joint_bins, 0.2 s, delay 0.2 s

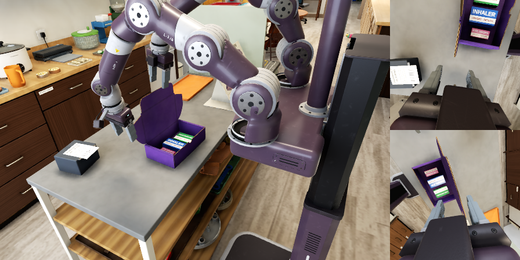R joints -27 24 23 76 -8 49 -50, 506 13 301, 19 -2 -98, 97 -14 19, 56. L joints 9 50 0 94 22 36 -119, 522 213 168, 6 -22 -97, -100 3 -7, 60. Torso joints 844. Base. Camera -118 748 673, 46 -71 -53, -86 -51 -5

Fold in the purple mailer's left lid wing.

128 129 127 126 129 129 126 152 128 128 128 128 128 128 128 163 128 128 128 128
